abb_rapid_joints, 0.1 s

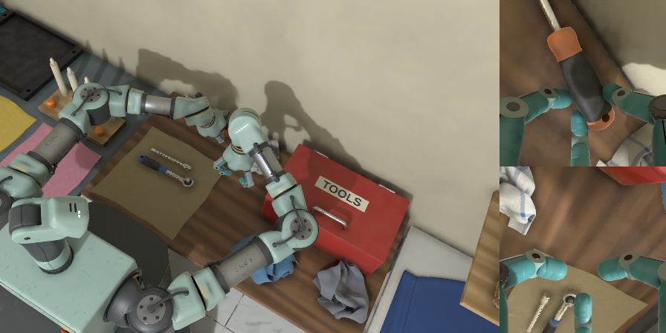R joints 92 33 -74 97 144 -136 -64, 510 -164 128, 0 0 -100, -100 1 0, 34, tips 0 -25 132, 21 12 132, -22 13 132. L joints 91 9 -95 73 -135 82 36, 673 -8 38, 47 -8 -88, 87 -15 48, 27, tips 0 31 147, 18 -10 145, -9 -9 145. Torso joints 239. Base. Camera -85 -412 1232, 49 18 -85, 49 -87 10
T_ROB_R: MoveAbsJ [92.2,32.8,-74.0,96.6,144.4,-135.9,-64.0], vmax, fine, tool0;
T_ROB_R: g_MoveTo 34.2;
T_ROB_R: Set_thumb [0.0,-25.4,132.4];
T_ROB_R: Set_index [21.3,12.2,132.4];
T_ROB_R: Set_middle [-21.8,12.8,132.3];
T_ROB_L: MoveAbsJ [91.2,9.2,-95.3,72.8,-135.4,82.3,35.6], vmax, fine, tool0;
T_ROB_L: g_MoveTo 27.1;
T_ROB_L: Set_thumb [0.0,31.0,147.0];
T_ROB_L: Set_index [17.8,-10.3,144.8];
T_ROB_L: Set_middle [-9.4,-9.1,145.3];
Set_torso [239.5];
Set_base [0.0,0.0,0.0];

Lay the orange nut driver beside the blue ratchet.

T_ROB_R: g_MoveTo 34.6;
T_ROB_R: Set_index [21.2,12.0,132.2];
T_ROB_R: Set_middle [-21.9,12.7,132.4];
T_ROB_L: MoveAbsJ [92.6,9.7,-95.5,75.4,-135.9,84.5,38.0], vmax, fine, tool0;
T_ROB_L: g_MoveTo 12.5;
T_ROB_L: Set_thumb [0.0,10.9,139.5];
T_ROB_L: Set_index [13.7,-0.3,140.8];
T_ROB_L: Set_middle [-0.4,10.9,135.3];
